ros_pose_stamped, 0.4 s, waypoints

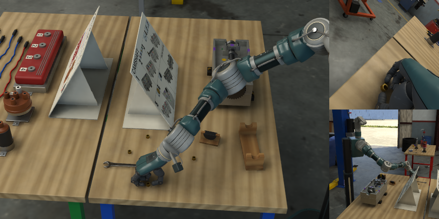R 658 -296 -5, 1 -1 -100, 87 -49 1, 12, tips 17 28 106, 18 66 107, 6 43 74, -10 40 66, -22 39 60. Base. Camera 1294 685 1308, -45 -62 -64, -81 58 0
pose: {position: {x: 0.6579, y: -0.2964, z: -0.0048}, orientation: {x: 0.863, y: 0.505, z: 0.002, w: 0.005}}
gripper: {position: 0.0120}
thumb: {thumb_x: 0.0172, thumb_y: 0.0278, thumb_z: 0.1060}
index: {index_x: 0.0175, index_y: 0.0661, index_z: 0.1072}
middle: {middle_x: 0.0063, middle_y: 0.0435, middle_z: 0.0741}
ring: {ring_x: -0.0097, ring_y: 0.0401, ring_z: 0.0662}
little: {little_x: -0.0215, little_y: 0.0391, little_z: 0.0598}
base: {forward: 0.0000, left: 0.0000, turn_left: 0.000}

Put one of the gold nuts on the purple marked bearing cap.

pose: {position: {x: 0.6574, y: -0.2961, z: -0.0080}, orientation: {x: 0.863, y: 0.506, z: 0.001, w: 0.004}}
gripper: {position: 0.0062}
thumb: {thumb_x: 0.0172, thumb_y: 0.0328, thumb_z: 0.1068}
index: {index_x: 0.0176, index_y: 0.0619, index_z: 0.1080}
middle: {middle_x: 0.0059, middle_y: 0.0436, middle_z: 0.0735}
ring: {ring_x: -0.0098, ring_y: 0.0402, ring_z: 0.0663}
little: {little_x: -0.0210, little_y: 0.0398, little_z: 0.0595}
base: {forward: 0.0000, left: 0.0001, turn_left: 0.000}
